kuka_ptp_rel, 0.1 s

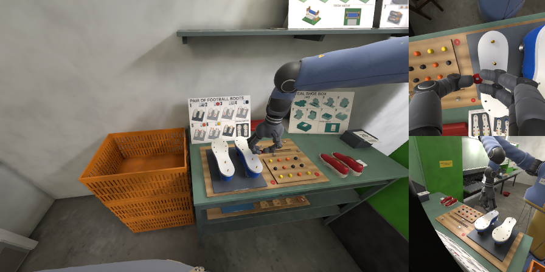R joints 119 25 -116 116 -67 17 72, 668 -58 157, 1 0 -100, -28 96 0, 9, tips 0 -18 159, 15 14 160, -15 14 160. Torso joints 663. Base. Camera 136 27 639, 72 29 -64, 37 -93 0

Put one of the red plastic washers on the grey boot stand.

PTP_REL {A1 0.22, A2 0.08, A3 0.45, A4 2.20, A5 0.45, A6 -0.69, A7 -0.33}
GRIP(0.0)
